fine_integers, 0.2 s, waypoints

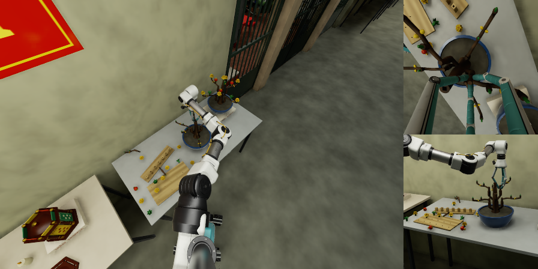R 122 -825 268, -5 6 -100, -16 -99 -5, 8, tips 0 -11 199, 9 6 198, -9 5 199. Base. Head -83 58. Camera -24 -77 1254, 6 -53 -85, -99 -12 0
12232,-82467,26775,-30740,2397,856,836,0,-1089,19855,887,590,19790,-906,469,19876,0,0,0,-14553,10082

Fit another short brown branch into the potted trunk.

12280,-82455,25140,-30686,2410,845,1463,0,776,19180,-1307,-713,18789,1602,-936,18773,8,-1,3,-14536,10083
